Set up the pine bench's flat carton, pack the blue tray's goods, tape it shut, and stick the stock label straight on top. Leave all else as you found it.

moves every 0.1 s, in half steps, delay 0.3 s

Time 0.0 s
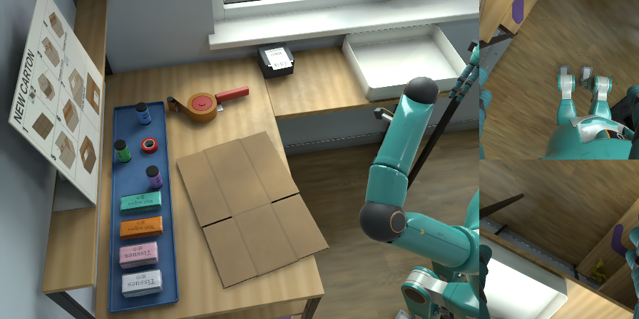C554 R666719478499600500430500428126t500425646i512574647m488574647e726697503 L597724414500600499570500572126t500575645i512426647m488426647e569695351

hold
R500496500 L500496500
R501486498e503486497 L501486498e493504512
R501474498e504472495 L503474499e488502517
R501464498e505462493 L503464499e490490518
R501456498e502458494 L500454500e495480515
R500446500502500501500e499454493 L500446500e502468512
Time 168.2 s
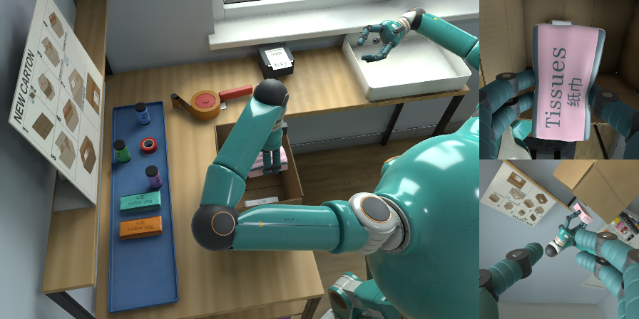C554 R593712510419504441546567441030t500476645i512523646m488524647e692717491 L513715405501600500484500599042t500531646i512473647m488472647e484672337

hold
hold
hold
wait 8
L500546500e499506493
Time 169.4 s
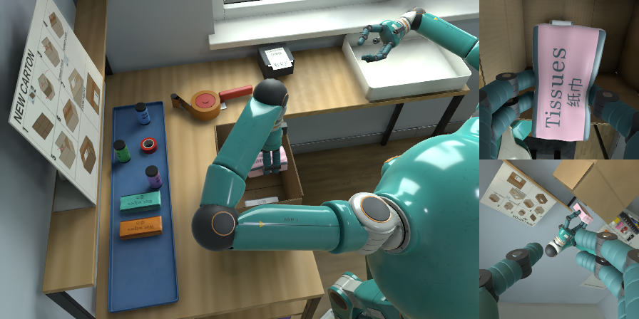C554 R593712510419504441546567441030t500476645i512523646m488524647e692717491 L513715405501600500485500599042t500531646i512473647m488472647e484672337

L500592500e496518489
L501610498e494526493
L501608498501500498500
L500608500
L498606499
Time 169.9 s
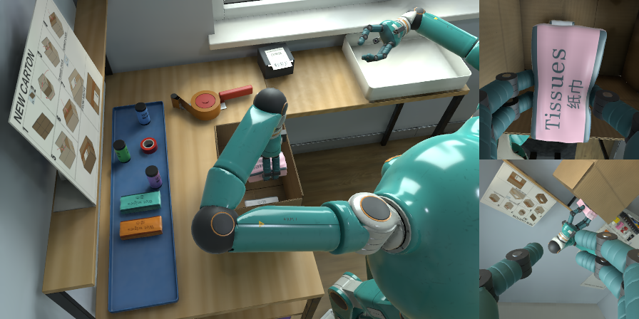C554 R593712510419504441546567441030t500476645i512523646m488524647e692717491 L513727405501600500484500599042t500531646i512472647m488472647e484675336

L501602498
L501596498
L501578498
L501558498e496518509
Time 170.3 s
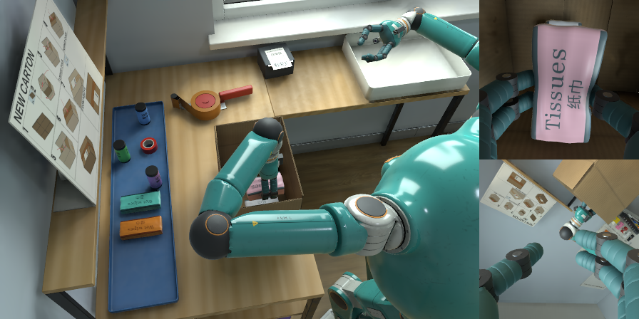C554 R593712510419504441546567441030t500476645i512523646m488524647e692717491 L513748405502600500484500599042t500531646i512473647m488472647e482681337

L500530500
hold
hold
hold
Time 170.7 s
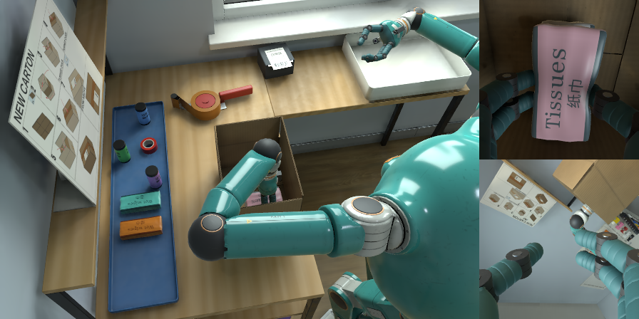C554 R593712510419504441546567441030t500476645i512523646m488524647e692717491 L513766405502600500484500599042t500531646i512473647m488472647e481688339

L500500500501502498500
hold
L500500500500500500500
hold
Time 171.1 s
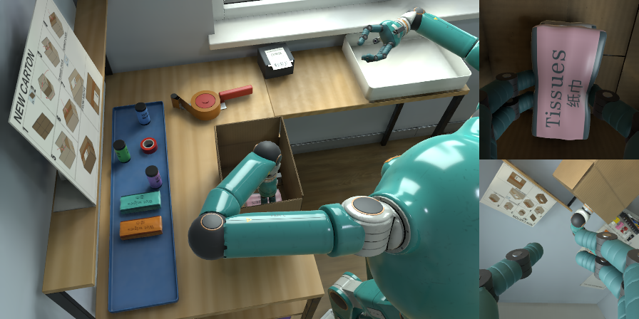C554 R593712510419504441546567441030t500476645i512523646m488524647e692717491 L513767405502600500484500599042t500531646i512473647m488472647e481688339

Lt500502500i500497500m500497500
Lt500509500i500489500m500490500
Lt500513500i500485500m500485500
Lt500512499i500486499
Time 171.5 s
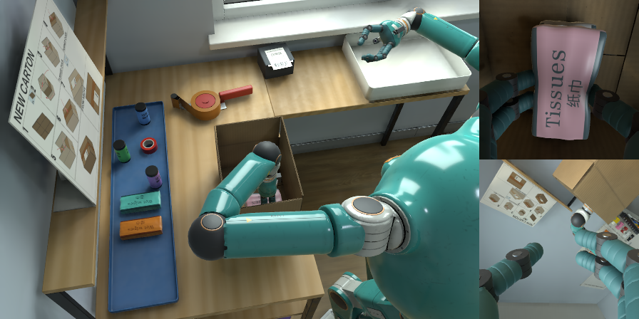C554 R593712510419504441546567441030t500476645i512523646m488524647e692717491 L513767405502600500485500599042t500531646i512472647m488472647e481688339

Lt500507499i500492499
Lt500503500
hold
hold
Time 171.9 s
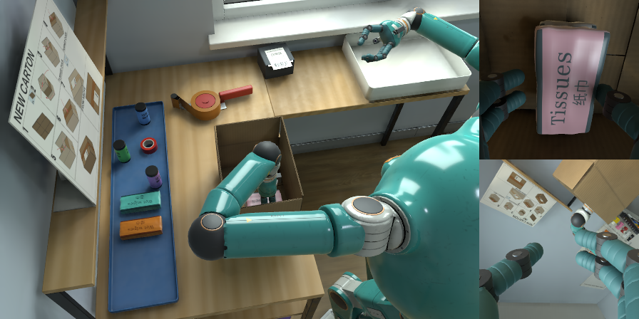C554 R593712510419504441546567441030t500476645i512523646m488524647e692717491 L513767405502600500485500599070t500544645i512457647m488458647e481688339

hold
hold
hold
L500494500
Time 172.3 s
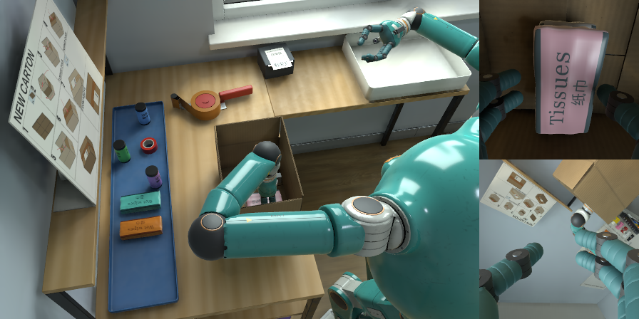C554 R593712510419504441546567441030t500476645i512523646m488524647e692717491 L513767405502600500485500599072t500545645i512456646m488457647e481688339

L500460500
L499426502
L502410501
L504408502
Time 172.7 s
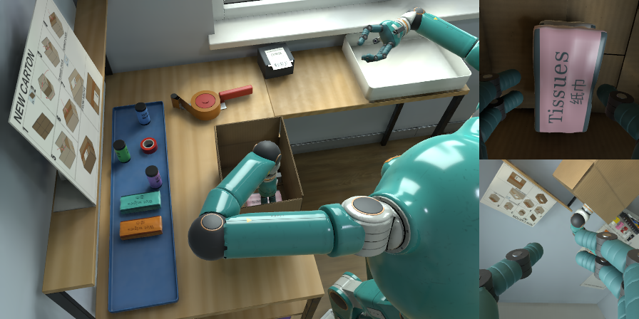C554 R593712510419504441546567441030t500476645i512523646m488524647e692717491 L513765405503600500485500599072t500545645i512456646m488457647e481688339

L504410502
L504410502
L504410502
L504410502e507470503
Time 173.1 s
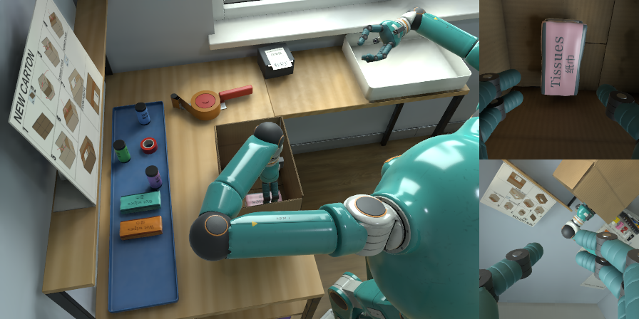C554 R593712510419504441546567441030t500476645i512523646m488524647e692717491 L514743405502600501485500599072t500545645i512456646m488457647e483680336

L502410501e507470503
L503416499e507474505
L503450499
L502482501
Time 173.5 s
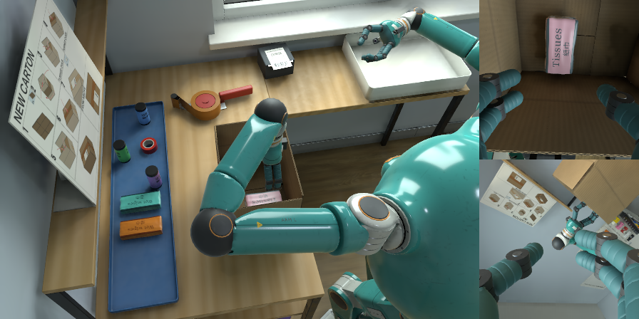C554 R593712510419504441546567441030t500476645i512523646m488524647e692717491 L514723405502600501485500599072t500545645i512456646m488457647e484673336

hold
hold
L456502507
L410504511499498502500
